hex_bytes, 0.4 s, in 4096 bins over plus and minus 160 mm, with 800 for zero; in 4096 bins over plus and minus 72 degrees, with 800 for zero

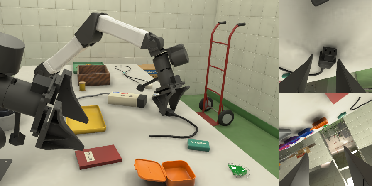R -111 238 460, 91 37 18, -7 -28 96, 75. L 116 343 858, 33 88 -33, 73 -1 68, 51. Camera 358, 1 31 95, 100 -4 0

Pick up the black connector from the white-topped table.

8008007FF8008008000007CF81E8127F27E6806677
